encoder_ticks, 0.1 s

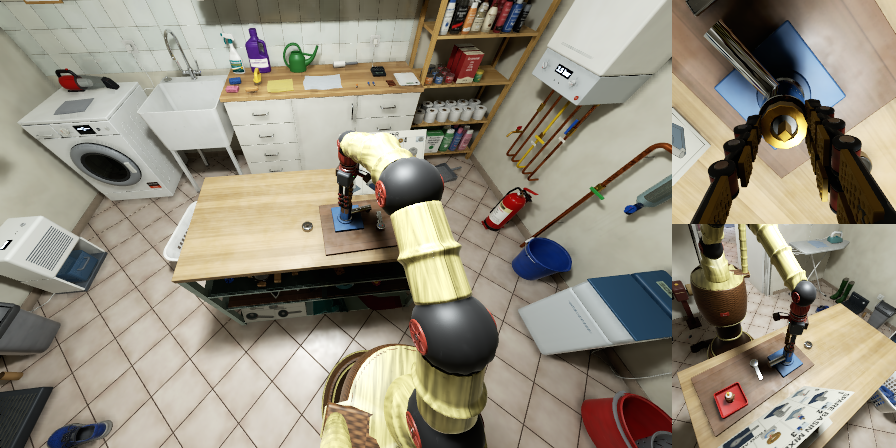R joints -23 34 25 60 0 61 -48, 697 281 1003, 0 0 -100, -95 32 0, 40. Torso joints 255. Camera 51 208 1736, 57 11 -81, 19 -98 0
1787,2432,2337,2732,2046,2738,1497,40,255

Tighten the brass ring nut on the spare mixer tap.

1786,2431,2338,2735,2044,2732,1794,1,255
